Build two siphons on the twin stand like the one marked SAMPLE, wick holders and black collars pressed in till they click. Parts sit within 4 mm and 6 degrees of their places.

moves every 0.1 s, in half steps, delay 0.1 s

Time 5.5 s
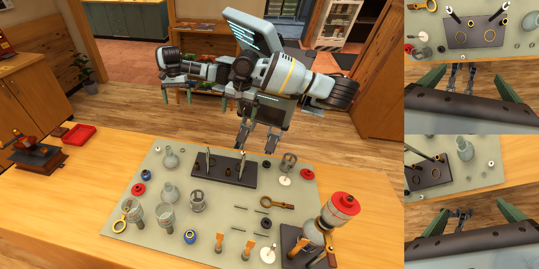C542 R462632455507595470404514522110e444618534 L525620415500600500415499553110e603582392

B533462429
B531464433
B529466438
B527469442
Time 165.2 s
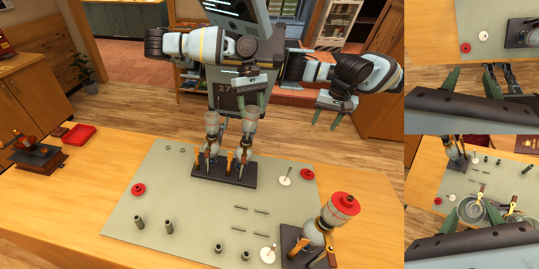C542 R539605391514587453405499470057e456558436 L604617391499600499413500549052e670588424

R500540500
R500538500
R500538500
R500526500
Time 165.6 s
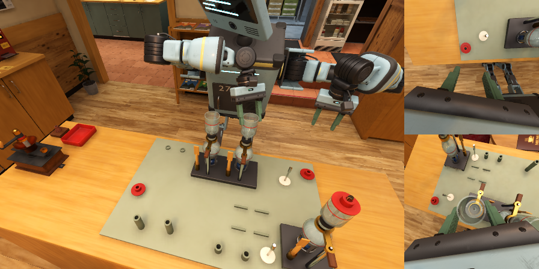C542 R539613391514587453405499470057e455562434 L604617391499600499413500549052e670588424

R500512500
hold
R500502500
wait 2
R500502500500500500515
hold
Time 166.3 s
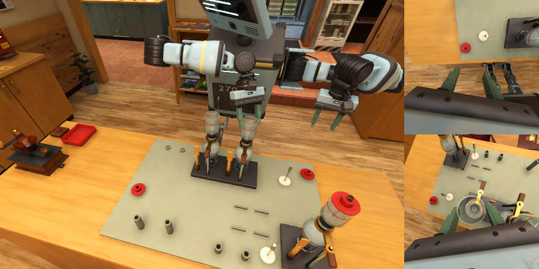C542 R539616391514587453405499470057e455564433 L604617391499600499413500549052e670588424

hold
hold
R500490500 L495498497500498500478
R500472500 L486498491500496500500
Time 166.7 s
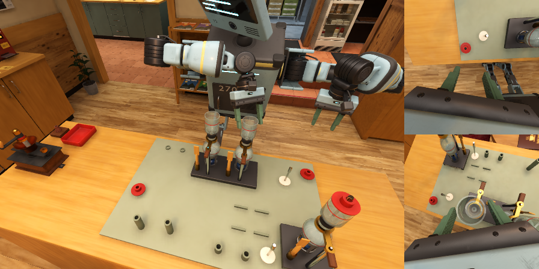C542 R539616391514587453405499470072e455564433 L604617391499600499413500549052e670588424

R500450500e502472514 L477510482500490500500
R497434501 L467534475502482501500
R486422506504500502500 L460556472502474501500
R466418515508502502500 L459568469500470500500
